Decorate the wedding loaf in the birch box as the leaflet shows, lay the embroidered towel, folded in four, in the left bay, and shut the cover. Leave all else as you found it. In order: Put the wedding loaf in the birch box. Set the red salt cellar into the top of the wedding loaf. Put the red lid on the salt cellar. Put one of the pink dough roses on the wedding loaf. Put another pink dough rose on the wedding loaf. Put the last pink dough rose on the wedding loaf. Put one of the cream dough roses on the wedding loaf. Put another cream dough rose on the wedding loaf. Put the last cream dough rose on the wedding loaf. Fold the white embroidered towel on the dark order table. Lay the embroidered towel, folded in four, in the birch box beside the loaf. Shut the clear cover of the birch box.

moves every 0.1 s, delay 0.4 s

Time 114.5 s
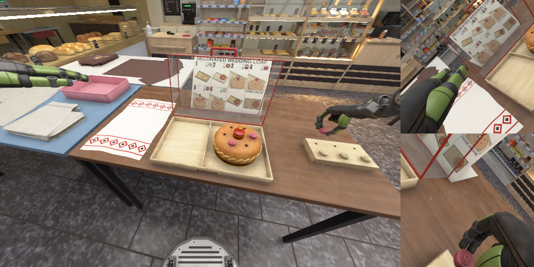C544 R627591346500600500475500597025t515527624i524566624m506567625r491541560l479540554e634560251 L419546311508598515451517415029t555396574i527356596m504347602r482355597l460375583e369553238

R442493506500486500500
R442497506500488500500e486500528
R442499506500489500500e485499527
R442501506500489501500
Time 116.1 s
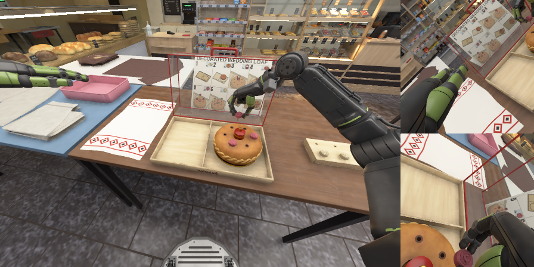C544 R542581357501600500420501560024t515527624i524566624m507567625r491541560l479540554e608563293 L419546311508598515451517414029t555396574i527356596m504347602r482355597l460375583e369553237

Rt501503500
hold
hold
R502499499
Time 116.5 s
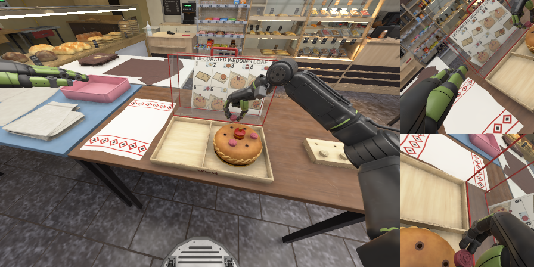C544 R538586358500600500420500559024t515527624i524566624m507567625r491541560l479540554e606565294 L419546311509598515451517414029t555396574i527356596m504347602r482355597l460375583e369553237

hold
hold
hold
R501500498
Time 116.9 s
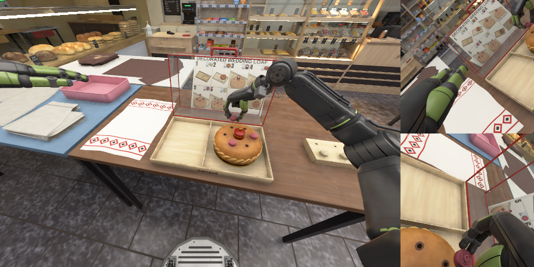C544 R538586358500600500420500559024t516528624i524566624m507567625r491541560l479540554e606565294 L419546311509598515451517414029t555396574i527356596m504347602r482355597l460375583e369553237

R501501496
R501503495
R500504495
R500504496
R500503496
R500503496
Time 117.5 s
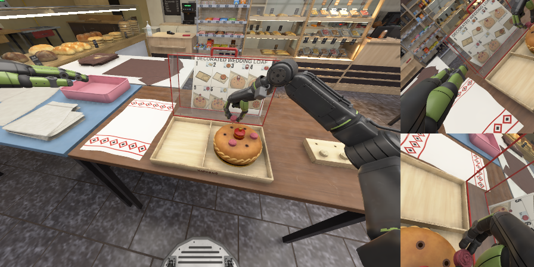C544 R538586357500600500420500559024t516528624i524566624m507567625r491541560l479540554e607565293 L419546311509598515451517414029t555396574i527356596m504347602r482355597l460375583e369553237

R501504497
R501505498
R501505498
R501505499
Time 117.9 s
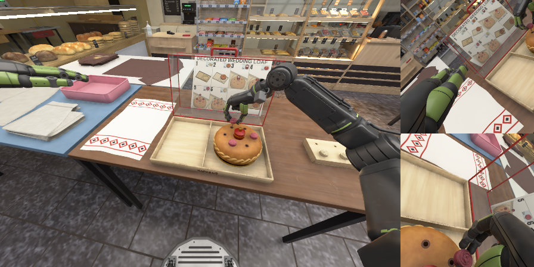C544 R538588356500600500420500559024t516528624i524566624m507567625r491541560l479540554e608566293 L419546311509598515451517414029t555396574i527356596m504347602r482355597l460375583e369553237

R501505499
R501505499
R501504498t499503499i500499500
R501505498
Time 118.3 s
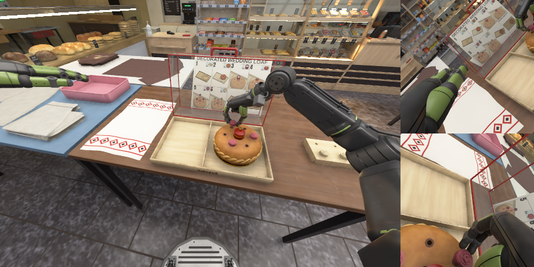C544 R537590355500600500420500559024t516528624i524566624m507567625r491541560l479540554e608567292 L419546311509598515451517414029t555396574i527356596m504347602r482355597l460375583e369553237

R500505499
R501504499
R501502499
hold
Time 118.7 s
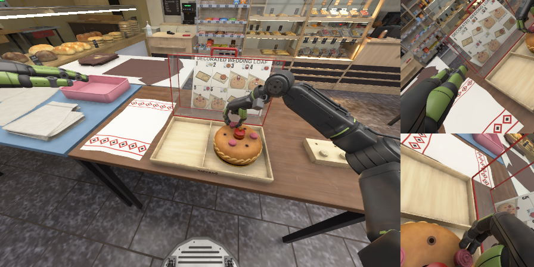C544 R538593355500600501420500559024t516528624i524566624m507567625r491541560l479540554e608568291 L419546311509598515451517414029t555396574i527356596m504347602r482355597l460375583e369553237

hold
Rt500502500m500498500
Rt500501500m500499500
Rt500499500i500501500m500501500
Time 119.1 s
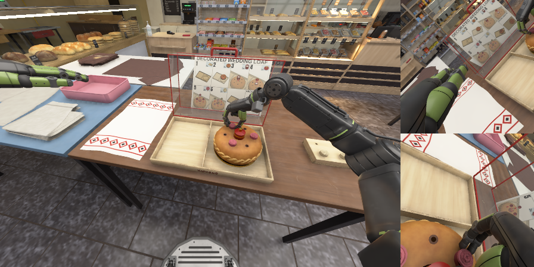C544 R538595355500600500420500559023t515528624i524566625m507567625r491541560l479540554e609569291 L419546311509598515451517414029t555396574i527356596m504347602r482355597l460375583e369553237

Rt500497500i500503500m500503500
hold
hold
hold
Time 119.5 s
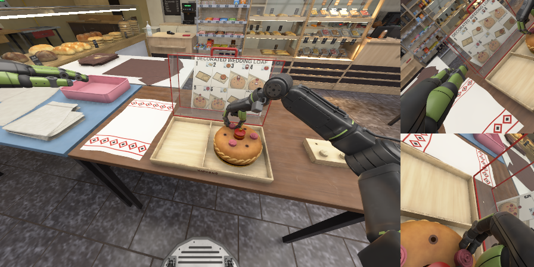C544 R538595355500600500420500559024t515528624i524566625m507567625r491541560l479540554e609569291 L419546311508598515451517414029t555396574i527356596m504347602r482355597l460375583e369553237

hold
R501497499
R501488499
R502477499500499501500
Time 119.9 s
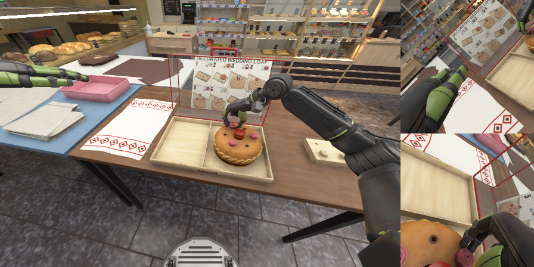C544 R538595355500600500420500559029t515525624i524569625m507570625r491541560l479540554e609569291 L419546311509598515451517414029t555396574i527356596m504347602r482355597l460375583e369553237

R509467498t500499500m500501500r500500502l500500502
R519463497499501500500t500495500i500505501m500504500l500499502
R537471496499504500500t500493500i500507501m500506500r499500503l501499503
R552483495500507500500l501499503e526491476
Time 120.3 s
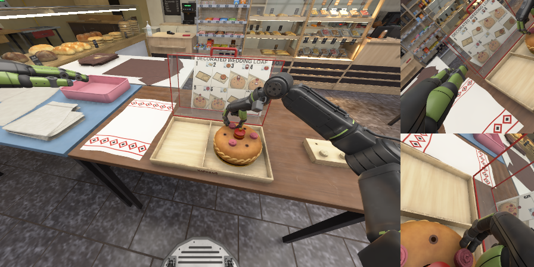C544 R538594355500600500420500559030t515525624i524569625m507570625r491541560l479540554e608569291 L419546311509598515451517415029t555396574i527356596m504347602r482355597l460375583e369553237

R561492494500510500500t500496500r500500502l500500502e530495469
R562496493500510500500r500500502l500500502e527497469
R562499493500510500500r500500502e524499469
R561498494500511500500e521498470
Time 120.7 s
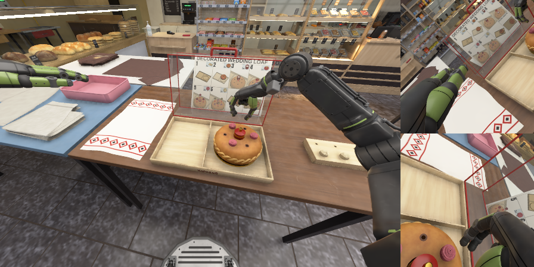C544 R546580354500600500421500561037t515521624i524573625m507573625r490541562l479539557e611563290 L419547311509598515451517414029t555396574i527356596m504347602r482355597l460375583e369552237

R561498494500511500500r500499501e518495472
R561498493500511499500
R561499492500511499500
R561501490500512500500
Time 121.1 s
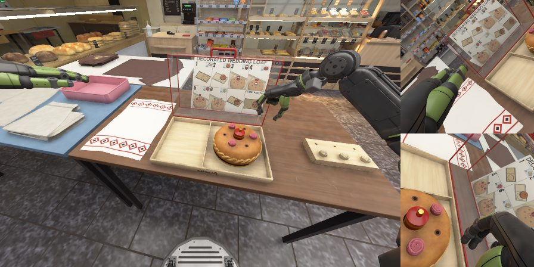C544 R572578352499600500430500572043t515518624i524576626m507576625r490541565l479539559e623562277 L419547311508598515451517414029t555396574i527356596m504347602r482355597l460375583e369553237

R560504488500514500500
R559507485500515500500
R557511481500516500500
R556514478500518499500
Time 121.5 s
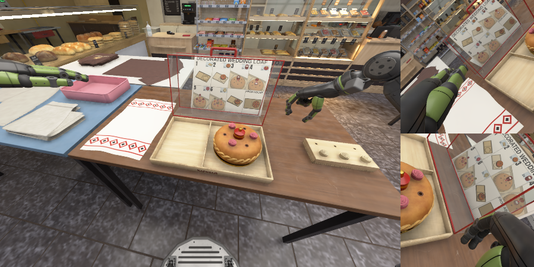C544 R595578350500600500442500581044t515518624i524576626m507576625r490540566l479539560e630560264 L419546311509598515451517415029t555396574i527356596m504347602r482355597l460375583e369553237

R554515476500519499500
R553516475500519500500
R553517475500519500500
R551518475500519499500
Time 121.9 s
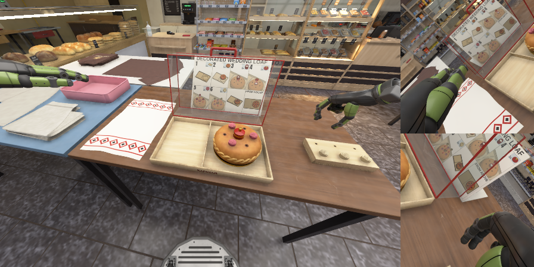C544 R620580344499600500460499592044t515518624i524576626m507576625r490540566l479539560e634559252 L419546311508598515451517415029t555396574i527356596m504347602r482355597l460375583e369553237

R545520478500518499500
R537521482500516500500
R527519488500513500500
R518514492499509499500
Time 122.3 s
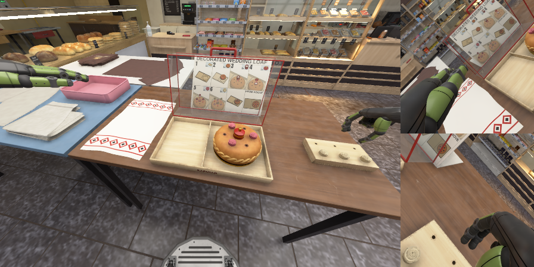C544 R647589333499600500490500600044t515518624i524576626m507576625r490540566l479539560e637555237 L419546311508598515451517415029t555396574i527356596m504347602r482355597l460375583e369553238

R509508496499505499500
hold
hold
hold
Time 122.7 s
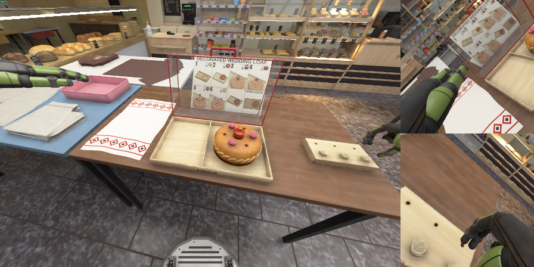C544 R663597325499600501514500599044t515518624i524576626m507576625r490540566l479539560e637552230 L419546311508598515451517415029t555396574i527356596m504347602r482355597l460375583e369553238

hold
hold
R498499501
R497499502
hold
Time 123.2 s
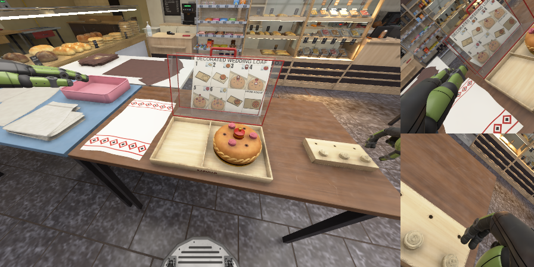C544 R666600324500600500519500598044t515518624i524576626m507576625r490540566l479539560e637552230 L419546311508598515451517415029t555396574i527356596m504347602r482355597l460375583e369553238

R499499500
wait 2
R498506499
R496516497
R496521496
R497520498501500500500t500502500i500497500m500498500
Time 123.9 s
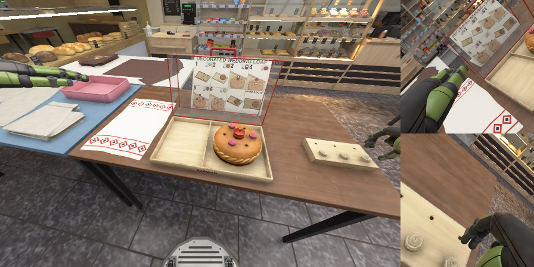C544 R665600324500600500519500598044t515518624i524576626m507576625r490540566l479539560e637552230 L419546311508598515451517415029t555396574i527356596m504347602r482355597l460375583e369553238

R499513500t500512500i500488500m500488500
R499505500i500488500
Rt500510500i500494500m500493500
Rt500502500i500496499m500501499
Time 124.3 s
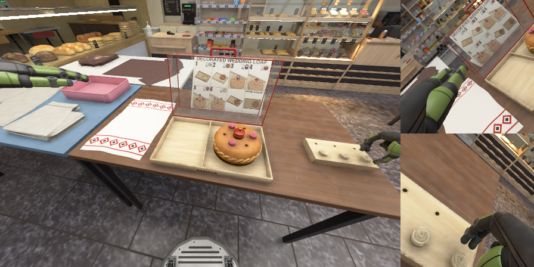C544 R664606323500600500518500598044t515518624i524576626m507576625r490540566l479539560e637551229 L419546311508598515451517415029t555396574i527356596m504347602r482355597l460375583e369553238

Rm500497498
Rt500502499r500500497l500500498
R500492500m499495500
R500482500t500503499r500500497l501500497
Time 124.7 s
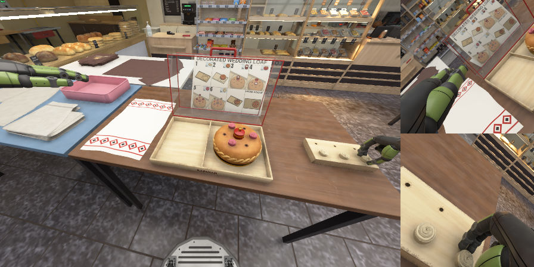C544 R664609323500600501519499598025t515527624i524565626m507568626r490540566l479539560e637551229 L419546311508598515451517415029t555396574i527356596m504347602r482355597l460375583e369553238

R498474502500499500500m500497500r500501498l501501498
R494473504500497500500i499498500r500501498
R484472510500492500500l500501498
R472470517499485500500
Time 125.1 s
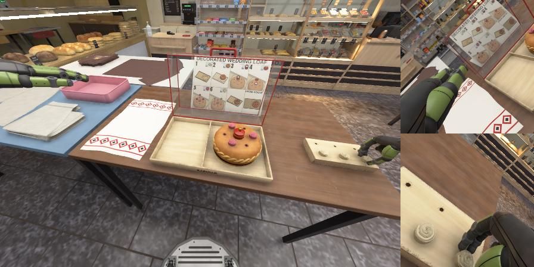C544 R664608323500600501518499598024t515527624i524564625m507567625r490540564l478539558e637551229 L419546311508598515451517415029t555396574i527356596m504347602r482355597l460375583e369553238

R460473522499482500500
R452478524500481500500
R448481525500481500500
R447481525500481500500e498509530
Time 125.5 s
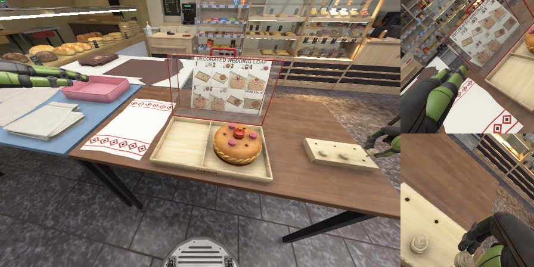C544 R663599325500600501515499599023t515527624i524563625m507567626r490541562l479540556e637552230 L419546311508598515451517415029t555396574i527356596m504347602r482355597l460375583e369553238

R447482523500482500500e496507532
R447483522500483501500e494505531
R445486519500486501500
R444487516500489500500
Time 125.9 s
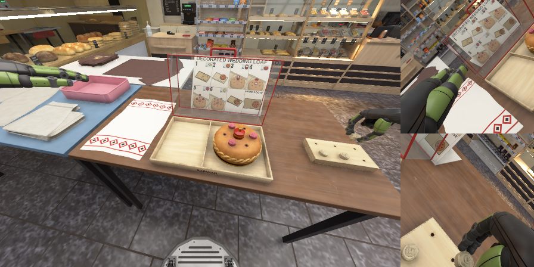C544 R642587335500600500485500599023t515527624i523563625m507566626r490541561l479540555e636556240 L419546311508598515451517415029t555396574i527356596m504347602r482355597l460375583e369553238

R442491511500494500500
R441494506
R441496502501501501500
R441498500500503501500
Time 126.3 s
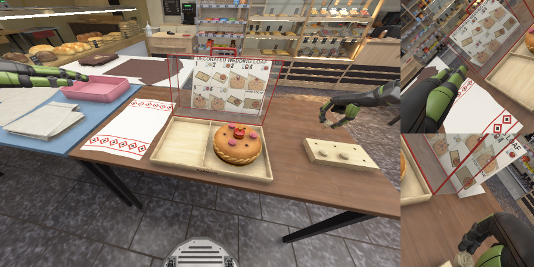C544 R619580344500600500461500592023t515527624i523563625m507566626r490541561l479540555e634558253 L419546311508598515451517414029t555396574i527356596m504347602r482355597l460375583e369553238

R440500498500505500500
R440500498500506500500
R441500497500506501500t500504499m500497499r500501499e483499529
R441500497500506501500e480497531
